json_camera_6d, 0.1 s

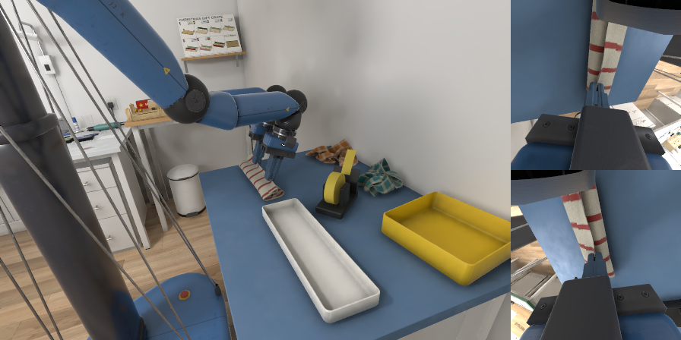R 44 18 788, -28 91 30, 91 16 37, 2. L 5 -35 907, -28 91 30, -91 -16 -37, 2. Base. Camera 397, -10 -90 -42
{"right": {"position": [0.044, 0.018, 0.788], "rotation": [-0.292, -0.382, 0.877, 0.915, 0.156, 0.373], "gripper": 0.002}, "left": {"position": [0.005, -0.035, 0.907], "rotation": [0.292, 0.377, -0.879, -0.914, -0.161, -0.373], "gripper": 0.002}, "base": [0.000, 0.000, 0.000]}

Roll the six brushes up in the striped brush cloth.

{"right": {"position": [0.045, 0.018, 0.788], "rotation": [-0.292, -0.380, 0.877, 0.914, 0.158, 0.373], "gripper": 0.000}, "left": {"position": [0.006, -0.034, 0.908], "rotation": [0.293, 0.381, -0.877, -0.911, -0.167, -0.377], "gripper": 0.000}, "base": [0.000, 0.000, 0.000]}
